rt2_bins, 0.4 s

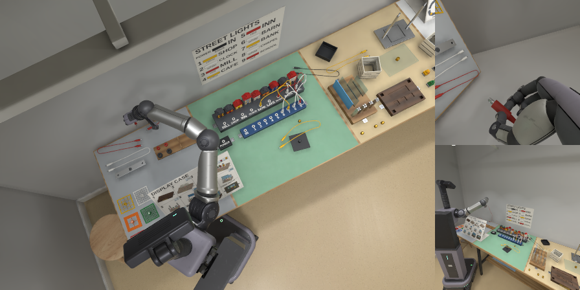R 575 -332 347, 30 -22 -93, 61 80 1, 0, tips 18 29 90, 16 46 91, 6 38 53, -8 36 47. Base. Camera -126 -174 1687, 22 -18 -96, -84 -53 -9

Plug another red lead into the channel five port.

0 122 125 197 95 79 192 253 127 126 130 128 129 129 128 128 128 128 128 128 128 128 128
